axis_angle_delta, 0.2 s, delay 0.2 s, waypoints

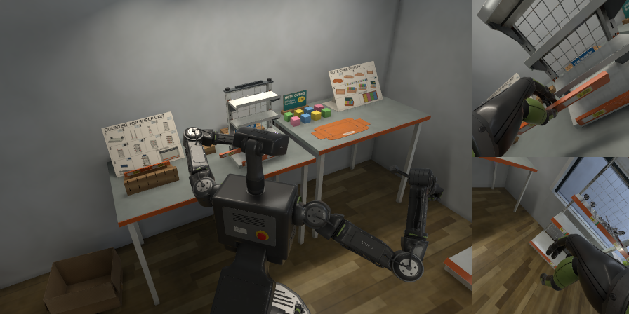R 290 -582 937, 7 -5 -100, 86 -50 8, 42, tips 15 18 124, 24 75 125, 6 75 125, -10 40 66, -21 39 59. L 559 266 898, 31 32 -90, -62 -65 -44, 5, tips 15 -37 125, 24 -57 125, 7 -57 126, -10 -43 56, -22 -42 50. Base. Camera -837 -321 1798, 77 35 -53, 37 -93 -7

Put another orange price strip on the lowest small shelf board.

right position: 0.0 0.1 0.1; rotation: -0.57 0.66 -0.49 0.1; thumb: 0.0 -0.1 0.0; middle: 0.0 0.1 0.0; ring: 0.0 0.0 -0.1; little: 0.0 0.0 0.0
left position: 8.0 -6.5 1.0; rotation: 0.14 -0.87 -0.47 0.4; gripper: 0.0; thumb: 0.2 -1.2 -0.4; index: -0.1 0.6 -0.2; middle: -0.1 0.7 -0.3; ring: 0.0 0.0 0.0; little: 0.1 0.1 0.1
base: 0.0 0.0 0.0
